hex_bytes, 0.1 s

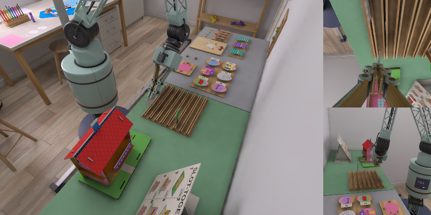R -40 673 713, -38 75 -54, 76 -7 -64, 3. Base. Camera 790, 1 73 68, 100 -2 0

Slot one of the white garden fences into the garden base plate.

7718988298B07B2979FFF800800800
